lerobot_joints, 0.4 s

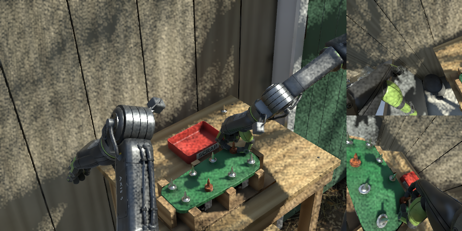R joints 119 57 -123 127 -119 58 -108, 450 -206 69, 1 0 -100, 99 13 1, 7, tips 17 31 107, 18 62 109, 6 45 63, -10 42 56, -22 41 51. L joints 91 39 -54 93 63 -101 42, 549 203 258, 0 0 -100, -100 0 0, 96, tips 15 12 123, 21 -106 124, 4 -106 125, -13 -107 122, -28 -104 102. Torso joints 348. Base. Camera 32 691 918, 46 -67 -59, -85 -53 -6
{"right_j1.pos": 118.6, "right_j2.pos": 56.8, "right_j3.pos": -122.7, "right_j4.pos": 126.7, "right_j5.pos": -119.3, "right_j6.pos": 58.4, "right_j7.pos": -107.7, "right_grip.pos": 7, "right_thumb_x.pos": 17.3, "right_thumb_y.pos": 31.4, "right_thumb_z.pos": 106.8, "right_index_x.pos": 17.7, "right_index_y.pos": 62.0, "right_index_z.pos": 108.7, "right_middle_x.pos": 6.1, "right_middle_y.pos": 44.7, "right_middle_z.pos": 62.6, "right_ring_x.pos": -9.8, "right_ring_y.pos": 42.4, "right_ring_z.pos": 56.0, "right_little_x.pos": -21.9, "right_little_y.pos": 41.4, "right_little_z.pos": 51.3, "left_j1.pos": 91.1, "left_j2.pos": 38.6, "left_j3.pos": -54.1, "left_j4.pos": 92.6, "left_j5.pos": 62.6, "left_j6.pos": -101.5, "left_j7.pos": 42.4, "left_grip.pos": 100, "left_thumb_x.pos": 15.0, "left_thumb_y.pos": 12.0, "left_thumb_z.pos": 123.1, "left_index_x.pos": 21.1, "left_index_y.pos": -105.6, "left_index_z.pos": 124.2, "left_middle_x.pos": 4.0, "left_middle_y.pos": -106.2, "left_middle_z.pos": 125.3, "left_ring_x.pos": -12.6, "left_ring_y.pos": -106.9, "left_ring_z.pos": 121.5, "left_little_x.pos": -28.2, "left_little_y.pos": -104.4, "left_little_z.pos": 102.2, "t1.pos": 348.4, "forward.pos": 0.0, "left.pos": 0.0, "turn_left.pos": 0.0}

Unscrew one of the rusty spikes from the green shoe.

{"right_j1.pos": 118.4, "right_j2.pos": 55.5, "right_j3.pos": -122.3, "right_j4.pos": 126.2, "right_j5.pos": -118.1, "right_j6.pos": 60.2, "right_j7.pos": -105.3, "right_grip.pos": 14, "right_thumb_x.pos": 16.8, "right_thumb_y.pos": 26.0, "right_thumb_z.pos": 108.8, "right_index_x.pos": 17.4, "right_index_y.pos": 67.1, "right_index_z.pos": 108.7, "right_middle_x.pos": 6.1, "right_middle_y.pos": 44.7, "right_middle_z.pos": 62.5, "right_ring_x.pos": -9.8, "right_ring_y.pos": 41.4, "right_ring_z.pos": 56.0, "right_little_x.pos": -21.4, "right_little_y.pos": 40.7, "right_little_z.pos": 51.5, "left_j1.pos": 91.1, "left_j2.pos": 38.6, "left_j3.pos": -54.1, "left_j4.pos": 92.5, "left_j5.pos": 62.6, "left_j6.pos": -101.5, "left_j7.pos": 42.4, "left_grip.pos": 100, "left_thumb_x.pos": 15.0, "left_thumb_y.pos": 12.0, "left_thumb_z.pos": 123.1, "left_index_x.pos": 21.1, "left_index_y.pos": -105.6, "left_index_z.pos": 124.2, "left_middle_x.pos": 4.0, "left_middle_y.pos": -106.2, "left_middle_z.pos": 125.3, "left_ring_x.pos": -12.6, "left_ring_y.pos": -106.9, "left_ring_z.pos": 121.5, "left_little_x.pos": -28.2, "left_little_y.pos": -104.3, "left_little_z.pos": 102.2, "t1.pos": 348.4, "forward.pos": -0.1, "left.pos": -0.1, "turn_left.pos": 0.0}
